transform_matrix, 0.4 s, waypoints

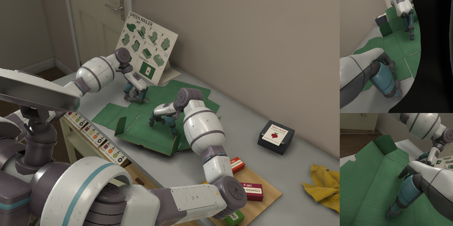R 757 -30 17, 0 1 -100, 14 99 1, 84, tips 20 -14 152, 20 127 153, 9 54 91. L 891 196 -3, -17 2 -98, -11 99 4, 3, tips 24 -28 133, 30 -52 80, 7 -50 80. Base. Camera -271 -556 1059, 70 34 -63, 45 -89 2
right matrix: -0.991 0.136 -0.002 0.757 0.136 0.991 0.008 -0.030 0.003 0.008 -1.000 0.017; gripper: 0.084; thumb: 0.020 -0.014 0.152; index: 0.020 0.127 0.153; middle: 0.009 0.054 0.091
left matrix: -0.979 -0.107 -0.174 0.891 -0.112 0.994 0.019 0.196 0.171 0.038 -0.985 -0.003; gripper: 0.003; thumb: 0.024 -0.028 0.133; index: 0.030 -0.052 0.080; middle: 0.007 -0.050 0.080
base: 0.000 0.000 0.000

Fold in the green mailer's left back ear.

right matrix: -0.991 0.136 -0.015 0.758 0.136 0.991 0.005 -0.032 0.015 0.003 -1.000 -0.010; gripper: 0.080; thumb: 0.021 -0.010 0.153; index: 0.021 0.126 0.154
left matrix: -0.978 -0.114 -0.176 0.894 -0.119 0.993 0.017 0.184 0.173 0.037 -0.984 -0.008; gripper: 0.002; thumb: 0.024 -0.028 0.134; middle: 0.008 -0.050 0.080
base: 0.000 0.000 0.001
